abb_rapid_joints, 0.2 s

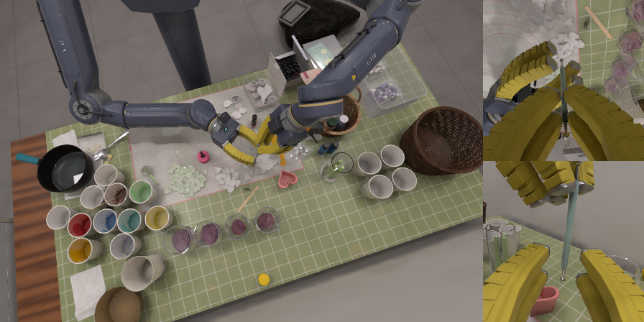R joints 49 6 -91 93 -32 -45 -75, 560 270 189, 64 76 -1, 76 -64 0, 31. L joints 72 61 -73 109 122 -83 -12, 554 280 259, 9 -46 -89, 98 18 0, 2. Camera 795 225 931, -29 -1 -96, 5 100 -3
T_ROB_R: MoveAbsJ [48.5,6.1,-90.7,93.2,-32.5,-44.8,-75.0], vmax, fine, tool0;
T_ROB_R: g_MoveTo 30.9;
T_ROB_L: MoveAbsJ [71.6,61.3,-73.4,108.5,121.6,-83.2,-12.2], vmax, fine, tool0;
T_ROB_L: g_MoveTo 2.3;

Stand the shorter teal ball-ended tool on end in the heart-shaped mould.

T_ROB_R: MoveAbsJ [48.3,7.0,-90.9,94.9,-31.8,-45.6,-75.5], vmax, fine, tool0;
T_ROB_R: g_MoveTo 30.0;
T_ROB_L: g_MoveTo 0.3;
